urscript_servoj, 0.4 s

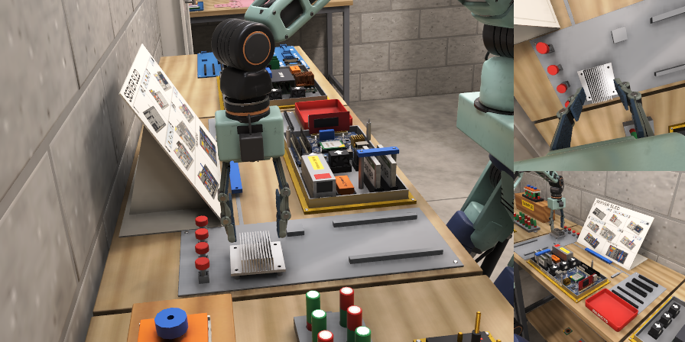R joints -24 49 4 69 -4 62 121, 581 279 72, 0 -1 -100, -100 2 0, 64. Torso joints 369. Base. Camera 633 1080 511, -7 -92 -40, -99 10 -6
servoj([-0.4270, 0.8623, 0.0765, 1.2056, -0.0705, 1.0830, 2.1046])
rq_move(136)
set_torso([0.369])
set_base([0.000, 0.000, 0.0000])

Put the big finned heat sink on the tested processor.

servoj([-0.4249, 0.8664, 0.0769, 1.2118, -0.0670, 1.0640, 2.1059])
set_base([0.000, 0.000, -0.0001])
